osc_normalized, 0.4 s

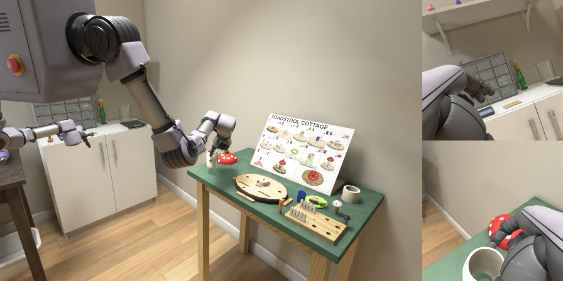R 529 -327 110, -2 42 -91, 100 -6 -5, 29, tips 14 16 124, 23 75 125, 5 45 63, -12 43 56, -28 40 51. L 500 453 108, 65 29 -70, -40 -66 -64, 96, tips 15 12 123, 26 -105 124, 5 -106 125, -16 -106 122, -40 -102 103. Base. Camera -459 -644 528, 90 30 -33, 32 -95 1

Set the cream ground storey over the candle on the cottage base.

[-0.128, -0.409, 0.082, 0.003, 0.004, -0.835, 0.72, 0.000, 0.000, 0.000, 0.000, 0.000, 0.000, 0.000, 0.000, 0.000, 0.000, 0.000, 0.000, 0.000, 0.000, 0.000, 0.000, 0.000, 0.000, 0.000, 0.000, 0.000, -1.00, 0.000, 0.000, 0.000, 0.000, 0.000, 0.000, 0.000, 0.000, 0.000, 0.000, 0.000, 0.000, 0.000, 0.000, 0.000, 0.000, 0.000, 0.000]
